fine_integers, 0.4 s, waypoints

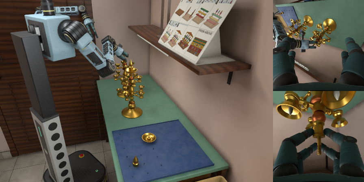R 568 -57 321, 71 -7 -70, 10 99 0, 19, tips 19 -17 130, 19 18 131, -19 5 127, -19 -7 127. L 460 201 485, -2 -59 -81, 56 66 -50, 112, tips 19 66 131, 19 -66 131, -19 -66 131, -19 66 131. Base. Camera -424 -1176 782, 63 63 -45, 71 -71 -1
56771,-5727,32074,1185,23497,-484,1887,1851,-1662,13035,1857,1845,13079,-1857,528,12705,-1857,-674,12716,46011,20135,48529,8354,27101,-8941,11170,1859,6611,13104,1857,-6609,13103,-1857,-6609,13104,-1857,6614,13101,0,0,0

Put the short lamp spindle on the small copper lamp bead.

56821,-5814,32122,1678,23494,-710,2823,1851,-2228,13055,1857,2475,13099,-1857,1088,12728,-1857,-1262,12751,46004,20097,48542,8357,27105,-8923,11170,1859,6611,13104,1857,-6609,13103,-1857,-6609,13104,-1857,6614,13101,2,-3,1
